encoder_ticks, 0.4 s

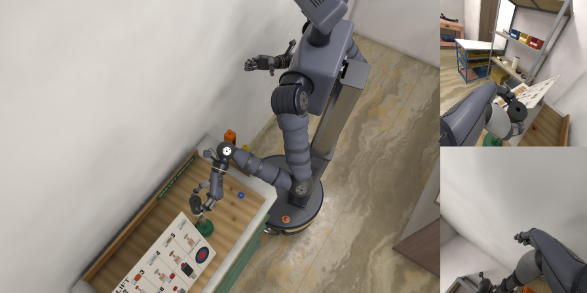R joints -42 12 -3 132 123 -48 -16, 265 -57 379, -5 96 28, 99 1 15, 96, tips 15 -12 123, 21 106 124, 4 106 125, -13 107 122, -28 104 102. L joints -30 26 29 132 -26 -97 139, 273 592 300, 56 59 -58, 73 -68 0, 40, tips 15 -17 124, 23 -72 126, 6 -73 126, -10 -42 56, -22 -42 51. Torso joints 926. Camera -21 972 1500, 22 -46 -86, -92 -40 -2
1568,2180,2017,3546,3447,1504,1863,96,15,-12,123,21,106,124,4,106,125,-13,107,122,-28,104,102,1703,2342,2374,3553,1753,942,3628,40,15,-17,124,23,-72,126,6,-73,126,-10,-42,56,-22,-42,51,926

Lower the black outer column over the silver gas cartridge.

1568,2180,2018,3545,3448,1503,1862,96,15,-12,123,21,106,124,4,106,125,-13,107,122,-28,104,102,1668,2326,2399,3551,1757,968,3643,26,17,-34,121,22,-64,124,6,-63,123,-10,-43,56,-21,-42,51,926
